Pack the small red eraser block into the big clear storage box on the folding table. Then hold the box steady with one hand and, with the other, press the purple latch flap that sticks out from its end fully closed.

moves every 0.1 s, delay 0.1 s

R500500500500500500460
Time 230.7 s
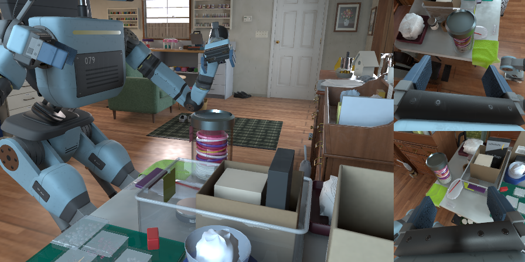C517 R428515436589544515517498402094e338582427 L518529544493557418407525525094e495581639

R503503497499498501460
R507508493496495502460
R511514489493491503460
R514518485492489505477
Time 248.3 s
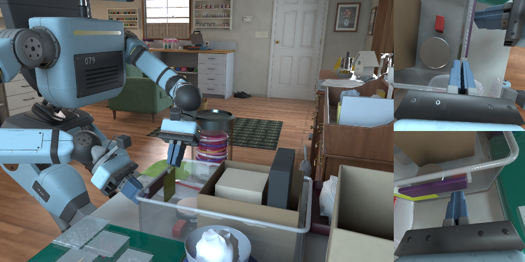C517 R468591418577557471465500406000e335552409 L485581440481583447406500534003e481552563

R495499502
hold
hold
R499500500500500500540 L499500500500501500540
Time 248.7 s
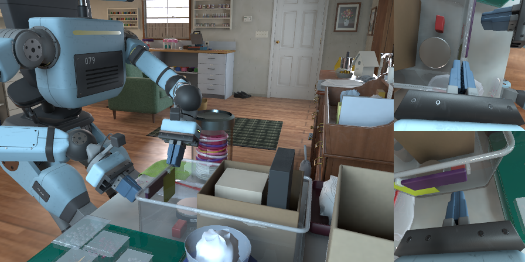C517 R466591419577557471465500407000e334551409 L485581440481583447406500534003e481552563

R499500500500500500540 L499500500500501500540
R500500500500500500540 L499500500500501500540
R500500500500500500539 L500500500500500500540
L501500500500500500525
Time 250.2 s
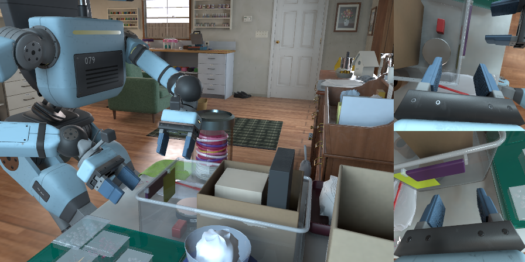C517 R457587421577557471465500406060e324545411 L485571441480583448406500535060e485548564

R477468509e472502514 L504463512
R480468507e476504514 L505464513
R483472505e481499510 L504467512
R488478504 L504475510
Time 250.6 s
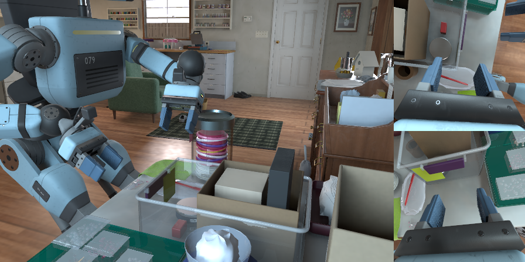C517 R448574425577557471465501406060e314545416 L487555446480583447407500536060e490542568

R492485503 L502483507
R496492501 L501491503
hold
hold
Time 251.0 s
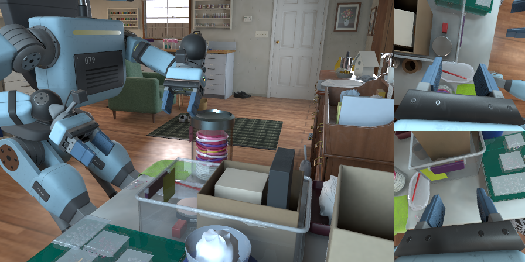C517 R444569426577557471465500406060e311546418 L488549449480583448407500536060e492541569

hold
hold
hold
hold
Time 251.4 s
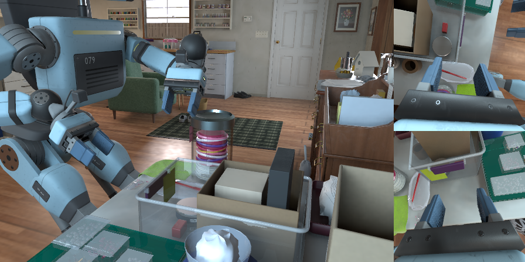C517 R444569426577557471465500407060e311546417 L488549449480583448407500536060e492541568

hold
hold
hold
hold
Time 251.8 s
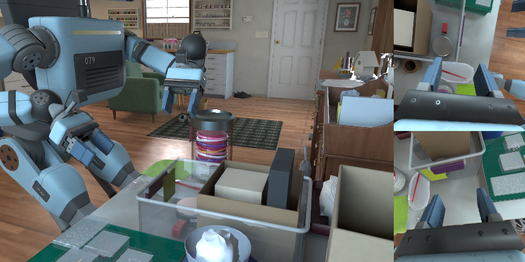C517 R444569426577557471465500406060e311546417 L488549449480583448407500536060e492541568

done
